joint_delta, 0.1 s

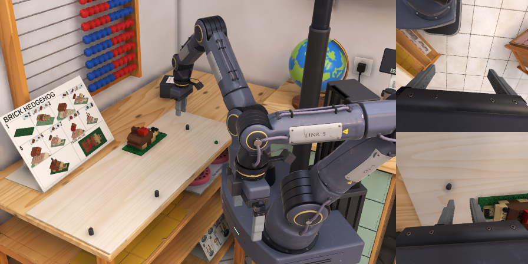R joints 68 28 -14 82 5 49 -37, 168 -688 113, 3 -3 -100, 70 72 0, 31. L joints -14 -22 -5 121 -22 85 13, 241 270 338, 0 0 -100, 0 100 0, 110. Torso joints 535. Base. Camera 565 1016 1021, -23 -83 -50, -97 26 1

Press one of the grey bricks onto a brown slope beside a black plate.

R545550502465514499461500 B500500500
